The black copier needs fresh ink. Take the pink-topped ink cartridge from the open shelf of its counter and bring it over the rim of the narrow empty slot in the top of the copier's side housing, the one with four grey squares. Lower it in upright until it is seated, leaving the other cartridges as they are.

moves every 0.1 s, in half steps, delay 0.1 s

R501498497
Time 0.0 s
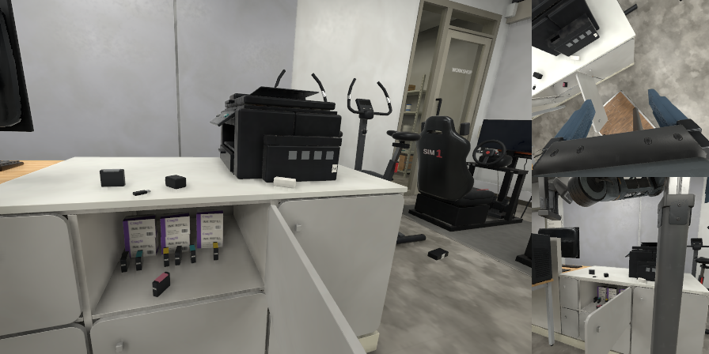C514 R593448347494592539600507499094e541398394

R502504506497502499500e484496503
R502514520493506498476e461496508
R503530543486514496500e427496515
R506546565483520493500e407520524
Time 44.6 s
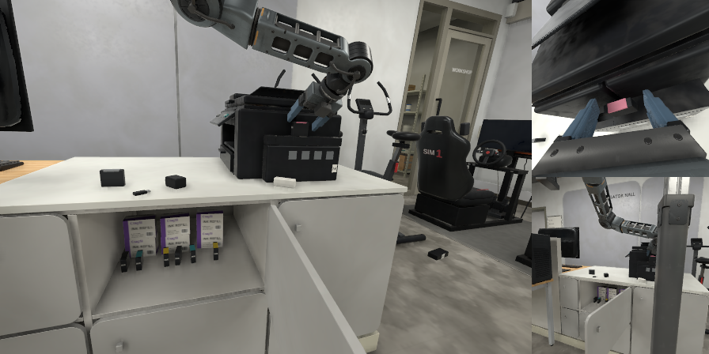C514 R530500437466563570594521526078e464440377

R499494496508498472500
R497494497508500479500
R499494496506500486500
R499496498502500493500
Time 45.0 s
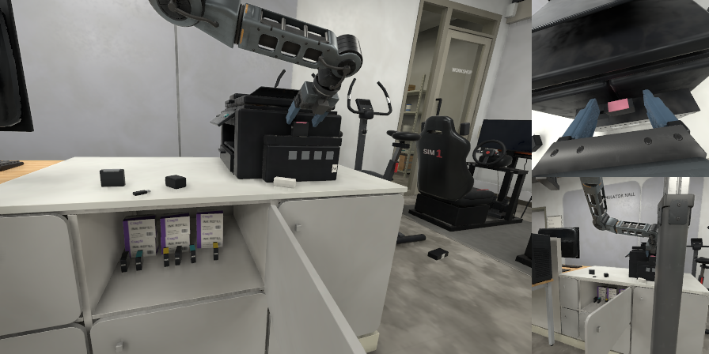C514 R530500437476564573596504528078e459441372

hold
hold
hold
hold
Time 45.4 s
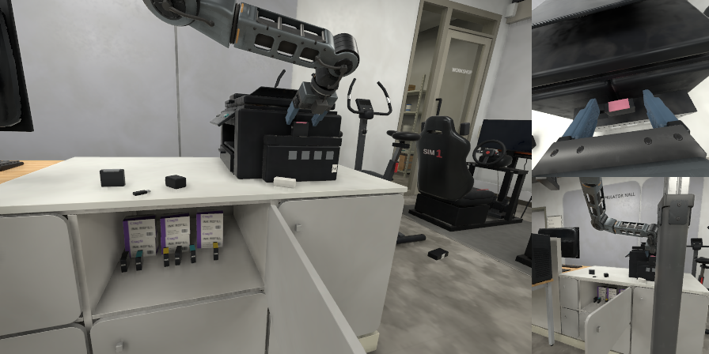C514 R530499437478564574596500528078e457442371

hold
R504498499
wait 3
R497498499
R496498499500498500495
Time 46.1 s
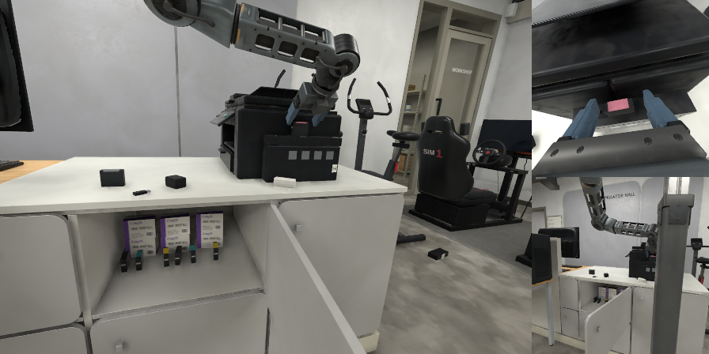C514 R530500437478564574596500528078e458442371

R496496499
hold
hold
R502498499500500500495
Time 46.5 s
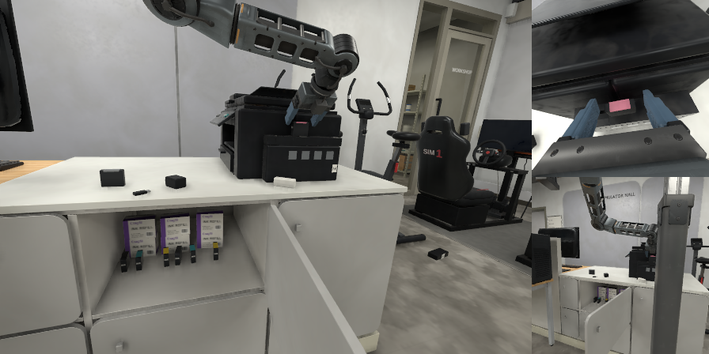C514 R530500437478564573596500529073e457442371

R502498499500500500495
R501496497500500500495
R499496498502500499495
R500496500502500499495
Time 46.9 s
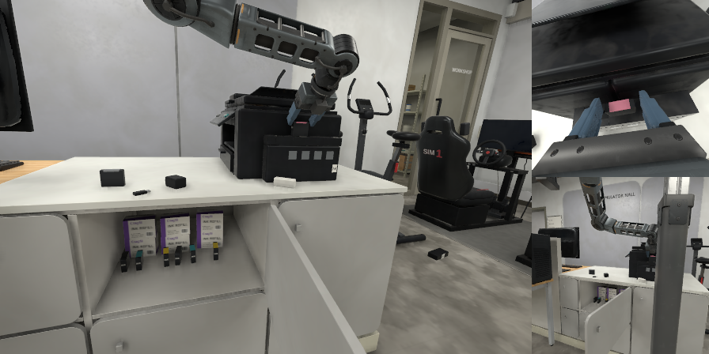C514 R530500437478564573596500529065e457442371

R502498499500500500495
R501498497500500500495
R501496497500500500495
R499496498500500500495
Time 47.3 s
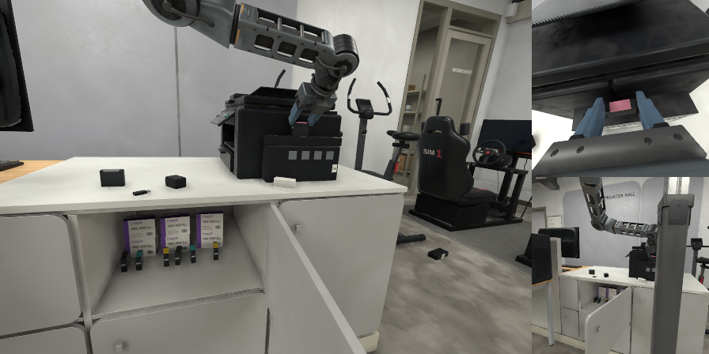C514 R530500437478564574596500529055e457442371

R499496498500500500495
hold
hold
R499496498500500500495
R490490495
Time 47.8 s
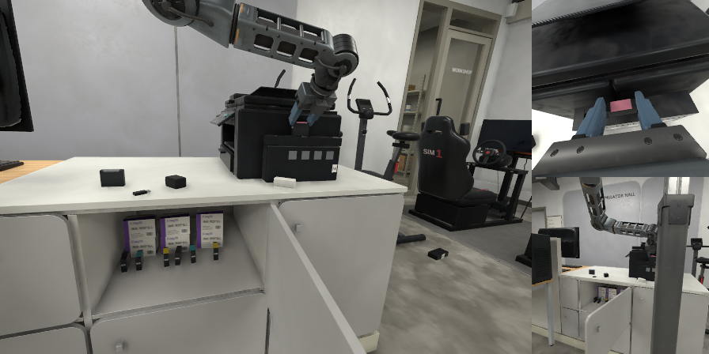C514 R529500437478564573596500529051e457442371

R478482490
R462482485
R452488482
R457496484
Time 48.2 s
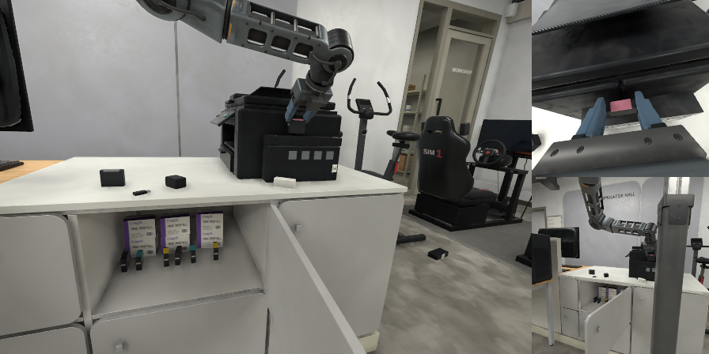C514 R525497435478564573596500529051e453440368

R467498488
R476500491
R483502493
R492504496
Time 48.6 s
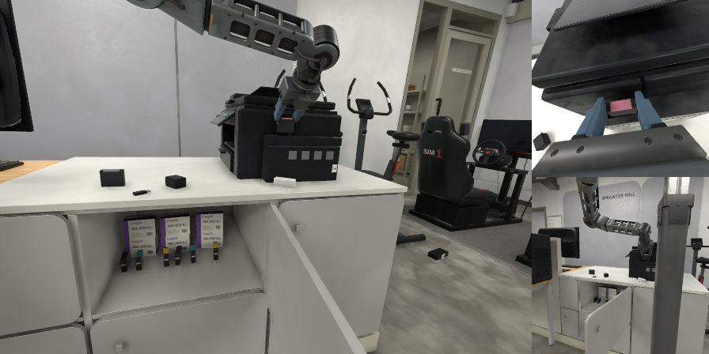C514 R517497433478564573596500529051e446438363

R497504497
hold
hold
hold
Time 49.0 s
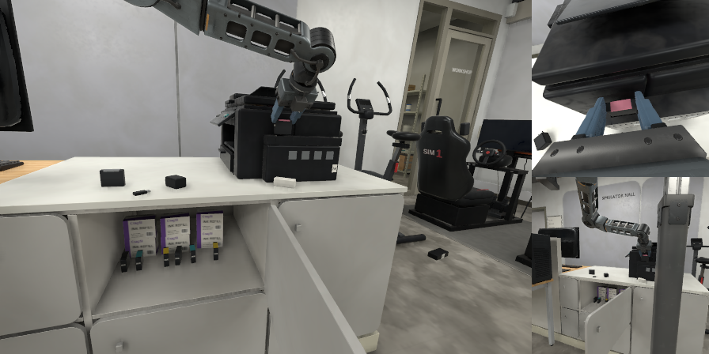C514 R516499432478564573596500529051e445438362

R499498498
R497500499
R497502499
R500502500
R502504499
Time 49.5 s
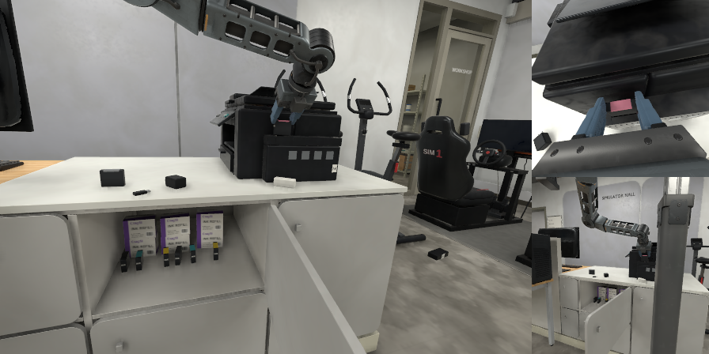C514 R515499432478564573596500529051e445438362

R501506497
hold
hold
R500498500
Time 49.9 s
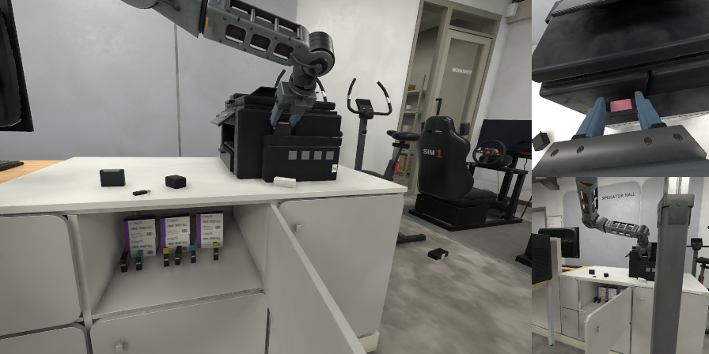C514 R515501432478564574596500529051e445439362

hold
hold
R500502500
R500508500
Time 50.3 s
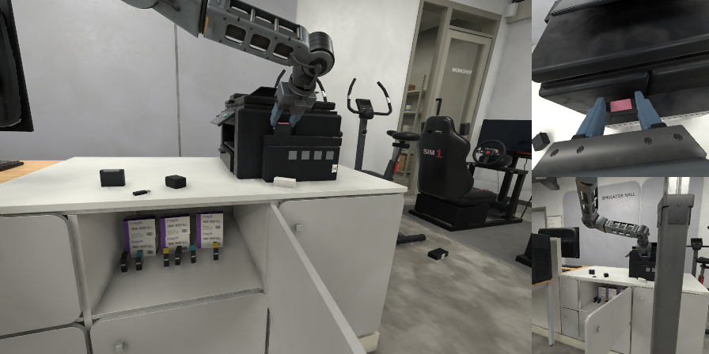C514 R515501432478564573596500529051e445439362

R500516500
R501518497
R501518497
R500516500
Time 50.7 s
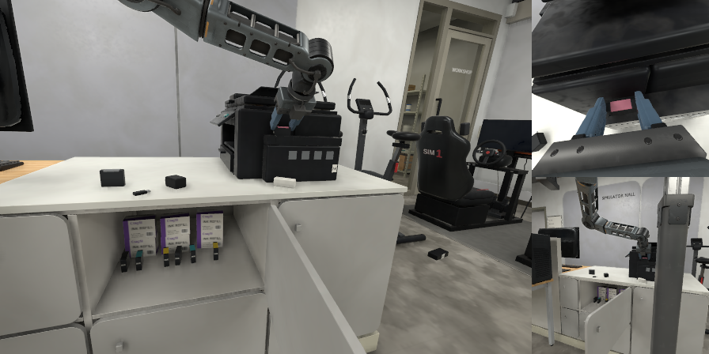C514 R515504432478564574596500529051e446440361

R500514500
R500510500
hold
hold
R499504498
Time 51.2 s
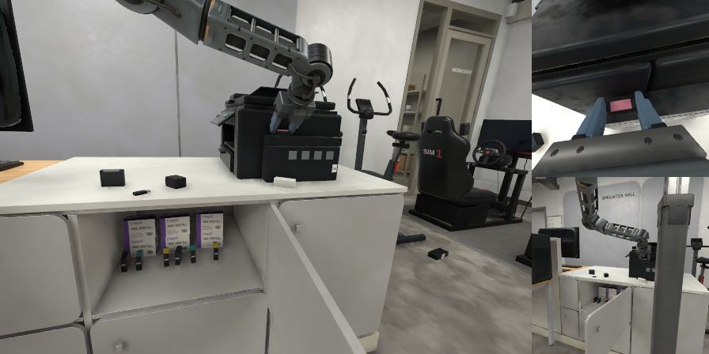C514 R515506432478564574596499529051e446441361

R499500498498500501516
hold
hold
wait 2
R502498499
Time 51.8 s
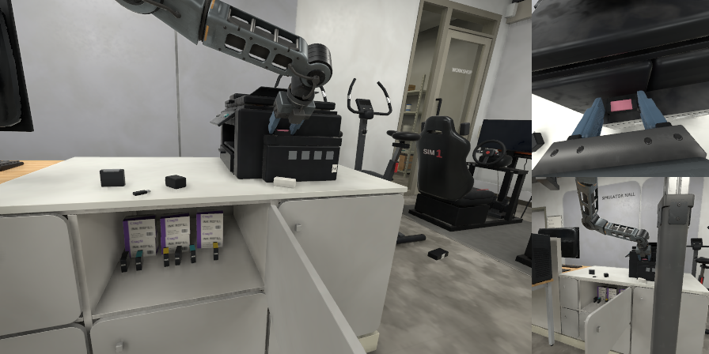C514 R515507432478564573596500529067e446441361

R504494499
R504482492
R505468484501500502527
R511452467
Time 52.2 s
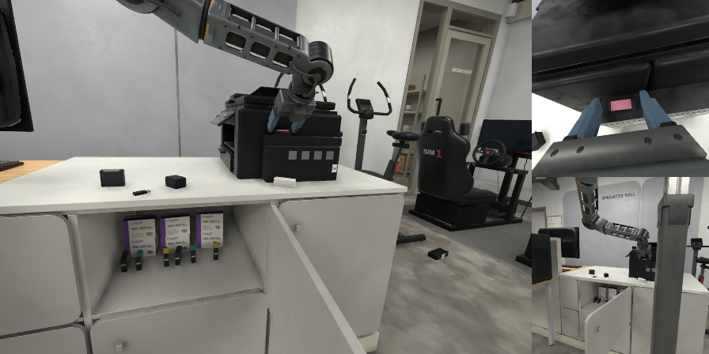C514 R516504431478564573596500529076e446440361

R516440453500500500500
R520436443
R519442441
R516456453
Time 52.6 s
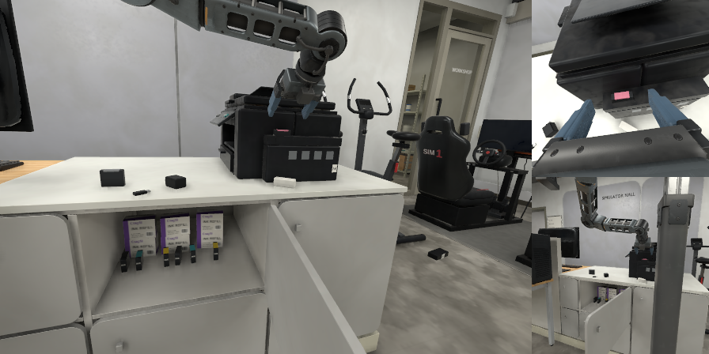C514 R519491420478564573596500529094e444438361

R511472467
R507484481
hold
hold
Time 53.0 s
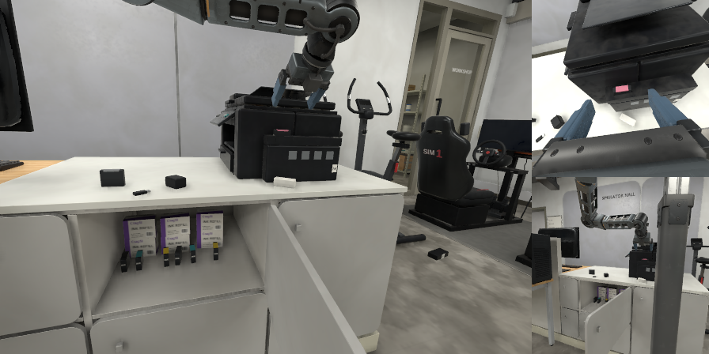C514 R520488416478564573596500529094e444438361

R502498499
hold
hold
hold
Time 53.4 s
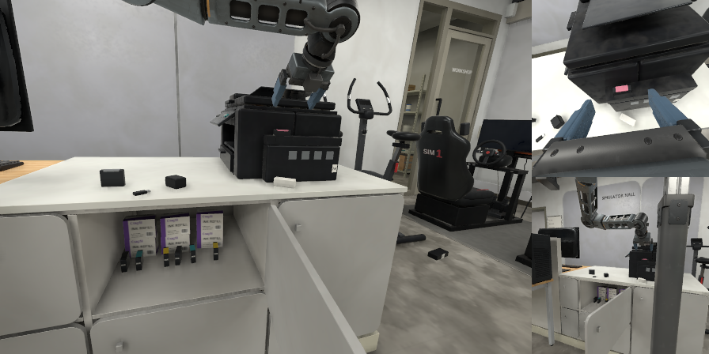C514 R520488416478564573596500529094e444438361

hold
hold
hold
hold
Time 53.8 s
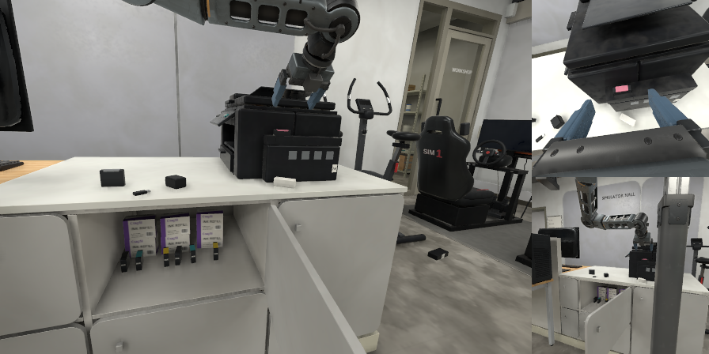C514 R520488416478564573596500529094e444438361

done
